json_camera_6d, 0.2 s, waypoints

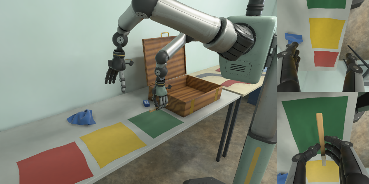R 128 91 1182, -2 92 40, 64 32 -70, 9, tips 0 -15 145, 23 12 146, 0 12 146, -23 12 146. L -117 -37 978, -12 94 31, 56 32 -76, 126, tips 0 76 145, 23 -74 147, 0 -74 147, -23 -74 147. Base. Camera 684, 2 -91 -41
{"right": {"position": [0.128, 0.091, 1.182], "rotation": [0.771, -0.240, 0.589, 0.636, 0.321, -0.702], "gripper": 0.009, "thumb": [0.000, -0.015, 0.145], "index": [0.023, 0.012, 0.146], "middle": [0.000, 0.012, 0.146], "ring": [-0.023, 0.012, 0.146]}, "left": {"position": [-0.117, -0.037, 0.978], "rotation": [0.817, -0.087, 0.570, 0.564, 0.324, -0.760], "gripper": 0.126, "thumb": [0.000, 0.076, 0.145], "index": [0.023, -0.074, 0.147], "middle": [0.000, -0.074, 0.147], "ring": [-0.023, -0.074, 0.147]}, "base": [0.000, 0.000, 0.000]}

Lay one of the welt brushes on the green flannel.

{"right": {"position": [0.128, 0.103, 1.188], "rotation": [0.766, -0.244, 0.595, 0.643, 0.318, -0.697], "gripper": 0.000, "thumb": [0.000, -0.006, 0.141], "index": [0.023, 0.005, 0.144], "middle": [0.000, 0.005, 0.144], "ring": [-0.023, 0.007, 0.145]}, "left": {"position": [-0.117, -0.037, 0.978], "rotation": [0.817, -0.087, 0.569, 0.564, 0.324, -0.760], "gripper": 0.126, "thumb": [0.000, 0.076, 0.145], "index": [0.023, -0.074, 0.147], "middle": [0.000, -0.074, 0.147], "ring": [-0.023, -0.074, 0.147]}, "base": [0.000, 0.000, 0.000]}
